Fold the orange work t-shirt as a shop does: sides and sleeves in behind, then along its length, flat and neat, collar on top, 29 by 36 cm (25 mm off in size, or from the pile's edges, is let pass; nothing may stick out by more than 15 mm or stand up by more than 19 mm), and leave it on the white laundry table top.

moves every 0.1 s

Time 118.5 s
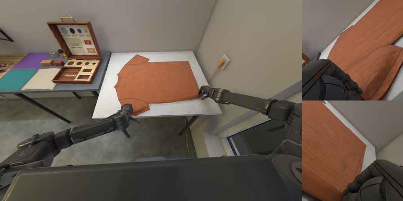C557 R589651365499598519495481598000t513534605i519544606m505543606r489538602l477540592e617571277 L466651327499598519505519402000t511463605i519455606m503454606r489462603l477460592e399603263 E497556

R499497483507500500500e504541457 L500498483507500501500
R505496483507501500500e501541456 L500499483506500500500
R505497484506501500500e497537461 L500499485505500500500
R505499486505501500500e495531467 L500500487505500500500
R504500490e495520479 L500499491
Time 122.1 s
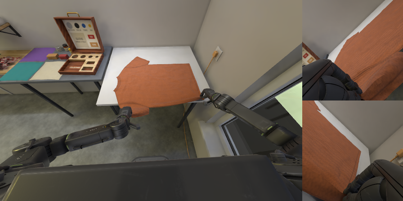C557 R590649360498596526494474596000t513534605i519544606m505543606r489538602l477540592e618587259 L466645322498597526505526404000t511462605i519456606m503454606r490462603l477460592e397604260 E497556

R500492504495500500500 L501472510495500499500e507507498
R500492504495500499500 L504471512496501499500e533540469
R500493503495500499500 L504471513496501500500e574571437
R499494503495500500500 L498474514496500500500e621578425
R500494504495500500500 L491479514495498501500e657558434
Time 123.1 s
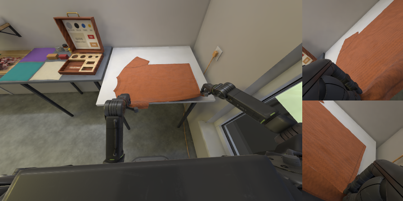C557 R590644364499599511495489599000t513534605i519544606m505543606r489538602l477540592e617583268 L465630330499599514505514401000t511462605i519456606m503454606r490462603l477460592e461627237 E497556

hold
hold
L500499499
hold
hold
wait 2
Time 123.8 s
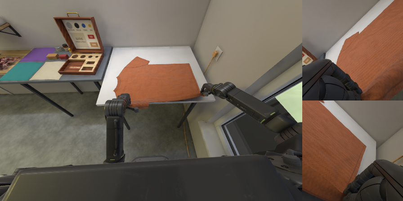C557 R590644364499599510495490599000t513534605i519544606m505543606r489538602l477540592e617583268 L466630330499599515505515401000t511462605i519456606m503454606r490462603l477460592e461627237 E497556

hold
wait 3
R499498501499500499500 L498494503505503499500e487502502
R499498502497500499500 L498489508509506499500e473503504
R499497504496500500500 L497484514514509499500e460504506
R499497505496500500500 L496482518516510499500e453502509
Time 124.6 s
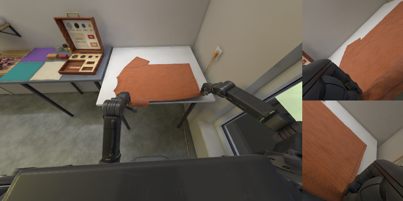C557 R590644365500600508495492600000t513534605i519544606m505543606r489538602l477540592e616583270 L465627333500597523500523403000t511462605i519456606m503454606r490462603l477460592e454628238 E497556

R499497506495500500500 L496481522514509499500e452499518
R499497506495500499500 L497480526510507499500e454495529
R499496507494500499500 L498481530506504499500e459491539
R499497507494500499500 L498482533e465487543
R499496508494500500500 L497484534e478487542
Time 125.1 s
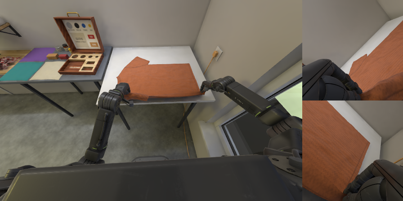C557 R590643367500600500494500600000t513534605i519544606m505543606r489538602l477540592e614584274 L465619346504593536491536407000t511462605i519456606m503454606r490462603l477460592e435626250 E497556

R499496507495500500500 L497487534e483485540
R498497506495500500500 L497490532500500500500e486485537
R499496505495500499500 L497492530499500500500e490485534
R498497505495500499500 L497494527499500500500
R499497504 L498496522499500500500
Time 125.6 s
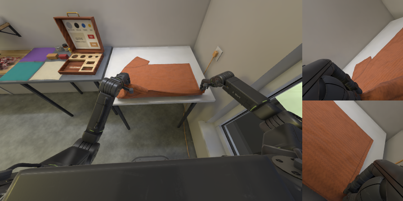C557 R590642370501600492494508599000t513534605i519544606m505543606r489538602l477540592e611584279 L464615360504594535491535407000t511462605i519456606m503454606r490462603l477460592e430620265 E497556

R499498502498500500500 L499497514
hold
hold
hold
hold
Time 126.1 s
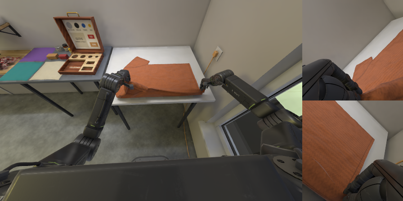C557 R590642371501599490494510599000t513534605i519544606m505543606r489538602l477540592e610584280 L463614363503594535491535407000t511462605i519456606m503454606r490462603l477460592e430618268 E497556

hold
Le487494504
Le465482511
L499499499e447469517
Le441459521
Le445453522
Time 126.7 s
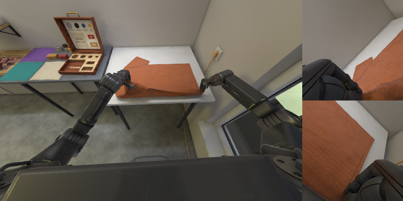C557 R590642371501599490494510599000t513534605i519544606m505543606r489538602l477540592e610584280 L464614363503594535491535407000t511462605i519456606m503454606r490462603l477460592e416611272 E497556

Le451449522
Le459446522
Le467444522
Le474444521
Le480444520
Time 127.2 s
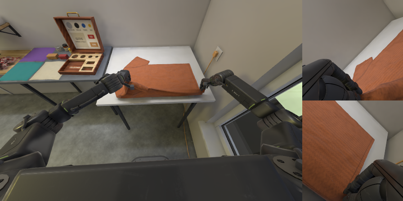C557 R590642371501599490494510599000t513534605i519544606m505543606r489538602l477540592e610584280 L464614363503594535491535407000t511462605i519456606m503454606r490462603l477460592e399588281 E497556

Le487445520
L498499499e492445519
L498499499e496444518
Le502444518
Le508445518
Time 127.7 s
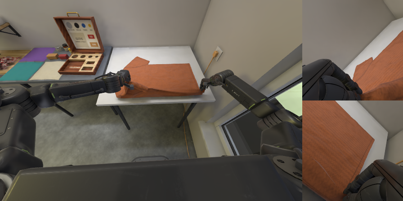C557 R590642371501599490494510599000t513534605i519544606m505543606r489538602l477540592e610584280 L464614363504594535491535407000t511462605i519456606m503454606r490462603l477460592e395565289 E497556

Le512446518
Le519445517
Le524445516
L498499499e522457512
hold
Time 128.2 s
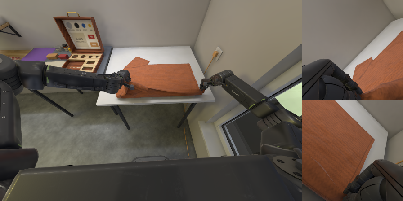C557 R590642371501599490494510599000t513534605i519544606m505543606r489538602l477540592e610584280 L464614363504594535491535407000t511462605i519456606m503454606r490462603l477460592e402542295 E497556

hold
hold
hold
hold
hold
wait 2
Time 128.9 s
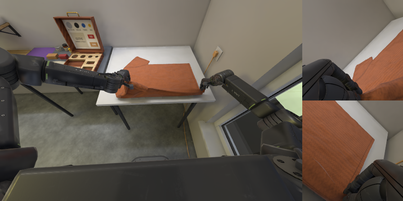C557 R590642371501599490494510599000t513534605i519544606m505543606r489538602l477540592e610584280 L464614363504594534491535407000t511462605i519456606m503454606r490462603l477460592e404540296 E497556

R499499500 L498501504498499500500
R499500502499500500500 L498502510495499501500e505502504
R499501503 L499504516492498501500e508503506
R499502504498500500500 L499505520490498501500e511505508
R500502505498500499500 L499506523488498501500e515505510
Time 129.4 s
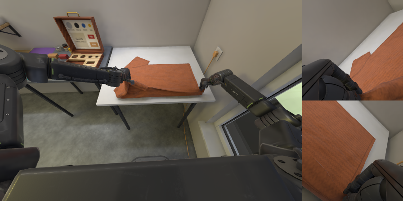C557 R590643372501599489494511599000t513534605i519544606m505543606r489538602l477540592e609584281 L463616368502596527493527404000t511462605i519456606m503454606r490462603l477460592e406541298 E497556

R500502505498500499500 L499505524488498501500e517506511
R499502505498500499500 L499505524488498501500e518507511
R499501505 L499504523489498501500e517509510
R499501505499500500500 L499504520490498500500e516510509
R499501503499500500500 L499503516492499500500e514511508
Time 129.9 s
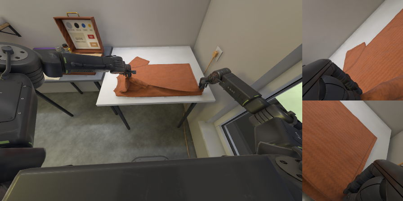C557 R590644375501599486494514599000t513534605i519544606m505543606r489538602l477540592e606585285 L463619379500600508496508400000t511462605i519456606m503454607r490462603l477460592e413544302 E497556

L499502509e509508505
Le505505503
R499499499 L499499500
hold
hold
hold
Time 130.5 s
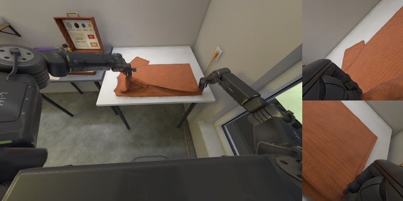C557 R590644375501599485494515599000t513534605i519544606m505543606r489538602l477540592e605585286 L463619380500600505496505400000t511462605i519456606m503454607r490462603l477460592e415545303 E497556

hold
R500499498 L499500497 B501500500
R500498496 L499499496 B503500500
R500499494 L499499494 B504500500
R500499493 L500500494 B505500500
R500499492 L500500492 B506500500
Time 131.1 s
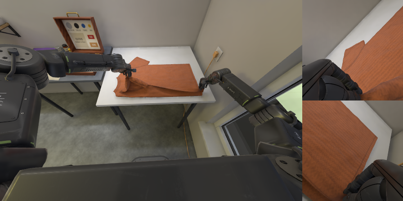C557 R590644374501599485495515599000t513534605i519544606m505543606r489538602l477540592e606585284 L463619379500600505496505400000t511462605i519456606m503454607r490462603l477460592e414545303 E497556

R500499490 L500499489 B508500500
R500499489 L500499488 B509500500
R499499487 L500499487 B510500500
R500499486 L500499486 B511500500
R500499484 L500499485e495497497 B512500500
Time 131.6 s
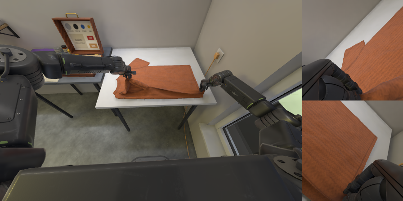C557 R590644369501599485494515599000t513534605i519544606m505543606r489538602l477540592e610584281 L463619375500600505496505400000t511462605i519456606m503454607r490462603l477460592e411545301 E497556

R500499484 L500500483e495497497 B513500500
R500499482 L500500483e495497497 B514500500
R501499482 L500500481499500500500e495497497 B515500500
R500499481 L500499481 B515500500
R500499480 L500499480 B515500500
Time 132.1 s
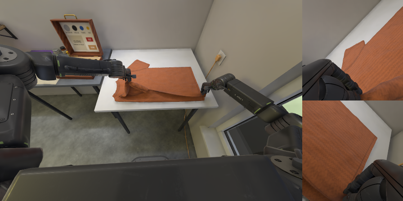C557 R591644362501599485495515599000t513534605i519544606m505543606r489538602l477540592e614582275 L463619368500600505496505400000t511462605i519456606m503454607r490462603l477460592e408543300 E497556

R500499479 L500499479 B516500501
R501498478 L500499478 B517500501
R501499478 L500500478 B517500500
R501499479 L500500479 B517500500
R500500478 L501500478 B518500500
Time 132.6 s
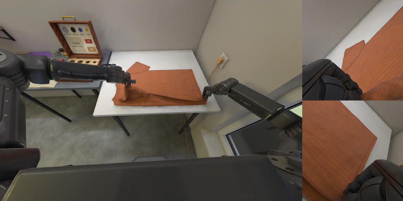C557 R591644353501599485495515599000t513534605i519544606m505543606r489538602l477540592e619579268 L464619359500600505496505400000t511462605i519456606m503454607r490462603l477460592e404543297 E497556

R500499478 L500499478 B518500500
R500499478 L500500478e495498496 B517500500
R500499478 L500499478 B517500500
R501499478 L501499478 B517500500
R501499479 L500499479 B516500500
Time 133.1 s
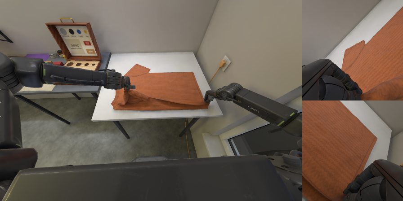C557 R592644344501599485495515599000t513534605i519544606m505543606r489538602l477540592e623574263 L464619350500600505496505400000t511462605i519456606m503454607r490462603l477460592e401543295 E497556

R500499480 L501500480 B515500500
R500499480 L500500480 B515500500
R500499481 L500500481 B515500500
R501499482 L500500482 B514500500
R500499484 L500500483 B513500500
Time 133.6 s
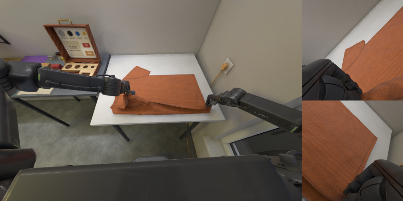C557 R592644337501599485495515599000t513534605i519544606m505543606r489538602l477540592e626568258 L465619342500600505496505400000t511462605i519456606m503454607r490462603l477460592e399543293 E497556

R500499484 L500499484e500499499 B512500500
R500499485 L500499485e499498499 B511500500
R500499486 L500499487e499499499 B510500500
R500500488 L500499488e499500499 B509500501
R500499490 L500500489 B507500501
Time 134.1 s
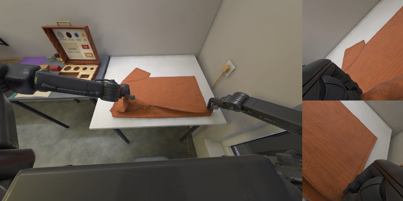C557 R593644331501599485495515599000t513534605i519544606m505543606r489538602l477540592e627564255 L465619336500600505496505400000t511462605i519456606m503454607r490462603l477460592e398543292 E497556

R499499491 L499499491 B506500500
R500499492 L499500492 B505500499
R500499493 L499499494 B504500500
L500500496
R499499497 L500499497
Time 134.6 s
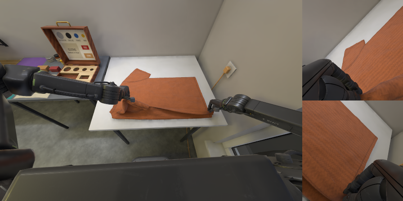C557 R593644328501599485495515599000t513534605i519544606m505543606r489538602l477540592e628561254 L466619334500600504496504400000t511462605i519456606m503454607r490462603l477460592e397544292 E497556

hold
hold
hold
hold
L499500500
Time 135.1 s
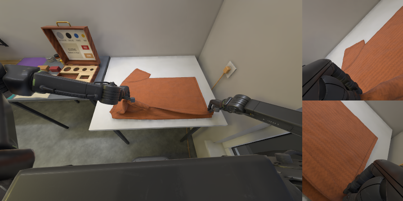C557 R593644328501599485495515599000t513534605i519544606m505543606r489538602l477540592e628561254 L466619333500600504496504400000t511462605i519456606m503454607r490462603l477460592e397544292 E497556

R499500501498500500500 L499502504498500500500
R499501502496500500500 L499505510496499500500
R499502505494500500500 L499508516494498500500
R499502506493500500500 L499511520493498500500
R500503507492500499500 L499514522492498500500
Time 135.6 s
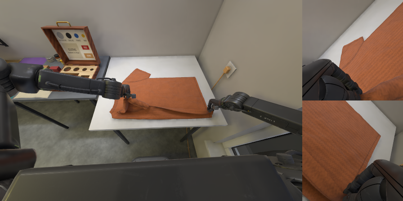C557 R593645329501598479494521598000t513534605i519544606m505543606r489538602l477540592e627565256 L465622338500600498497498400000t511462605i519456606m503454607r490462603l477460592e400544294 E497556

R499504507491500499500 L499516523491498500500
R499505507491500499500 L499519523490498500500e518505513
R499505507490500500500 L498521523490498500500e519505513
R500505507490500499500 L498524523488497500500
R499506507489500499500 L499525522487497500500
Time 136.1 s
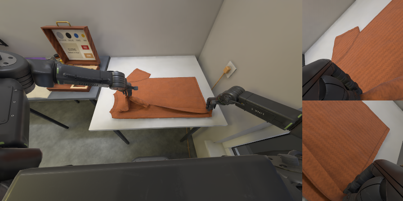C557 R593647332502594465495535594000t513534605i519544606m505543606r489538602l477540592e624572261 L465630348500598483501483402000t511462605i519456606m503454607r490462603l477460592e407546299 E497556

R499506507489500499500 L499527521486497500500
R498506506489500500500 L499528519486497500500
R499506505490500499500 L499529516487497500500
R498506504491500499500 L499528513487498500500
R499507503491500499500 L499527511488499499500
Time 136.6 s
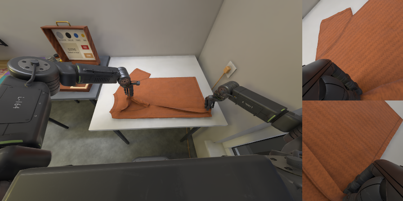C557 R593650335503587451495549587000t513534605i519544606m505543606r489538602l477540592e619579268 L465643355501592462505462408000t511462605i519456606m503454607r490462603l477460592e417555304 E497556

R499506503492500500500e489508517 L500524509488499499500
R499505503493500500500e490504516 L500522507490500499500
R498504502494500500500e492502514 L500518504491500500500
L499512502
L499505500
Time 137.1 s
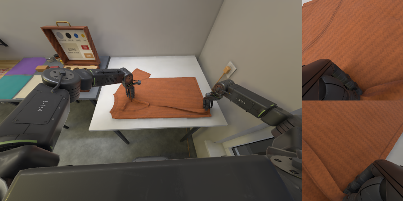C557 R592652336503582443495557582000t513534605i519544606m505543606r489538602l477540592e616581273 L465651358503586449505448414000t511461604i519456606m503454607r490462603l477460592e426566306 E497556

hold
hold
hold
R500500499 L499501496
R500501499501500499500e500498502 L498502493
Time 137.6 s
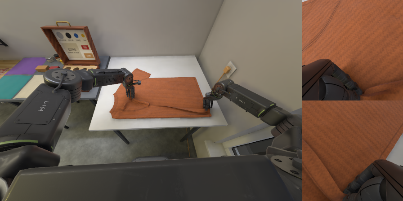C557 R592653336503582442495558581000t513534605i519544606m505543606r489538602l477540592e615581274 L465652358502585448505448415000t511461604i519456606m503454607r490462603l477460592e426566306 E497556

R499501499e500496502 L498503491500500499500
R499501499e501494502 L498503491
R499501498501500500500e500497502
L499501496
R499499499
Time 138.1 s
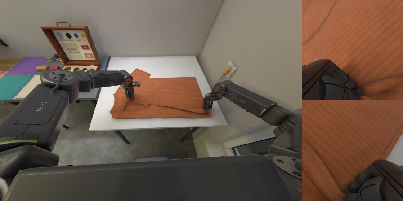C557 R592654335503582443496557582000t513534605i519544606m505543606r489538602l477540592e616579274 L465654356503585448504448415000t511461604i519456606m503454607r490462603l477460592e424566306 E497556

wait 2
R499499500502500500500t505539476i497477488m499490494r500502500l500502500 L499500500501500500500t507464478i497521489m501512493r500498500l500498500
R499499500504500500500t502519490i499495497m499501498r500507500l498509501 L499499500503500500500t504484492i498507496m501502497r500493500l498491501
R499499501505500500500t500493498i499510499m498514500r498519501l498519501 L499499501504500500500t502511499i499489499m501489498r499481500l499482501
R499498502507500500500t500483499i499515499r500518501l500518500 L499499502505500500500t503521500i500484499m502487499r499480500l500482500
R499498502508500500500t500479500i499516499m499516500r501512500 L499499502506500500500t503525500i499483499m502487499r500485500
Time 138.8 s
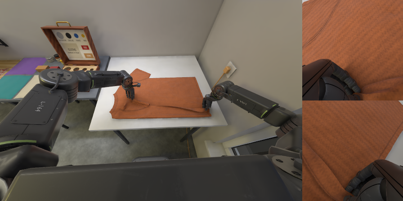C557 R592654336503585448496552585010t513530604i518552605m503554605r488553603l475555593e617579273 L465654356503587451504451413009t512468604i518448605m503446605r489446603l475445593e423565306 E497556

R499499502508500500500t499485501i500510500m500508500r501508499l501506499 L499499503506500500500t501517500m501492500r501492500l501494499
R499499502508500501500t500495500i500503500l501504499 L499499502506500500500t500506500i500497500m500497500l501495499e500494501
R499498502508500501500 L499499502506500501500
R499498502507500501500t500501500l501502500 L500499502506500501500t500498500
R499499501506500500500 L500499501t500499500m500501500
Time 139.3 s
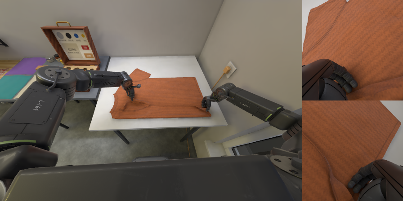C557 R592653338502591458495542591032t513517604i518561605m503562605r489561602l477563592e619577270 L465654358502591459505459409033t513483604i518439605m503438605r490438603l477437591e423563306 E497556

L499499501503500500500
hold
hold
hold
R499498498504500500500t500497500i500503500m500503500r500504500l500503500 L500499494503500500500t500503500i500496500m500496500r500496500l500496500
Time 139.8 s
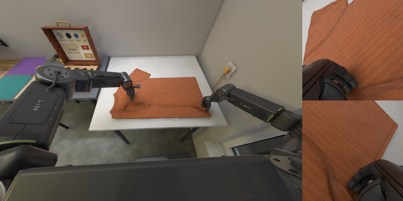C557 R592654338502592461495539592032t513517604i518561605m503562605r489561602l477563592e619577269 L465654359502592461505461408032t513483604i518439605m503439605r490438603l477437591e423563306 E497556

R498497496507500500500t500492500i500508500m500508500r500509500l500508500 L501498489507501500500t500509500i500491500m500490500r500491500l500491500e488498496
R497496493511500500500t500491500i500509500m500509500r500509500l500507500 L502497484511503500500i500491500e481499493
R497495492513500501500m500506500 L502496482514504500500
R496496492516500501500t500497500l500503500 L503496481516504500500
R497497493517501501500 L504497482517505499500
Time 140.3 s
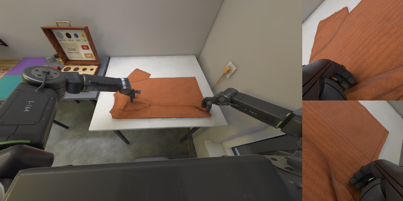C557 R592652337502597476495524597050t513508604i518570605m503570605r489571602l477571592e623573263 L466653354500597476501476403050t513492604i518430605m503429605r490430603l477428591e416561303 E497556

R497498493518501501500 L504499484517505499500
R497498494518500501500 L504500487518506499500
R497499495518499501500 L504500490518507498500
R497500497517499501500 L503501493517509498500
R497502498514499501500e500510485 L502502494514508498500
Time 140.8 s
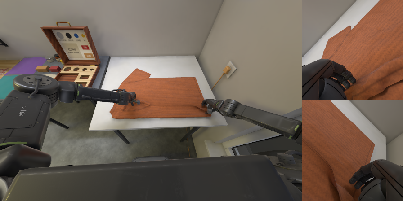C557 R591652336500600502495498600050t513508604i518571605m503570605r489571602l477573592e626570257 L468653350501600502492502400050t513492604i518429605m503429605r490430603l477428591e409566299 E497556

R493503500512499502500e495529477 L502503495512507498500
R495503500511500501500e489545465 L502503497510506498500
R500503499510501500500e485550460 L502503498510506498500
R506502498508502499500e483544464 L502503499508505499500
R506502501e486531478 L502501503
